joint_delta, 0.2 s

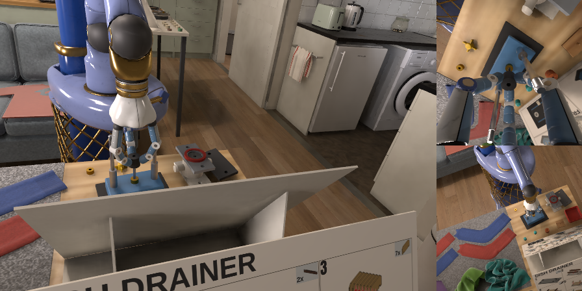R joints 23 26 8 107 -4 47 0, 479 -130 907, 0 0 -100, 97 -23 0, 20, tips 0 -19 146, 16 9 146, -15 9 146. Torso joints 503. Base. Camera 980 -381 1285, -61 61 -52, 65 75 12

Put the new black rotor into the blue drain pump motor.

R496526496512495462504485t500507497i490495495m510494494 B500500500
